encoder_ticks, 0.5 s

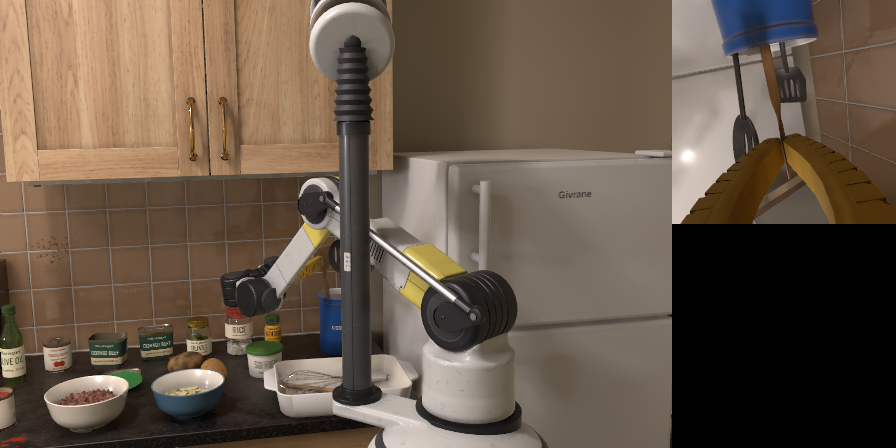R joints -76 66 133 -97 91 90, 445 604 267, 96 -26 13, 26 96 0, 0. Torso joints 230. Camera -989 -427 625, 82 55 -15, 56 -83 -2
1182,2795,3566,941,3088,3072,0,230

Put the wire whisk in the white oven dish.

1182,2797,3568,941,3090,3073,15,230
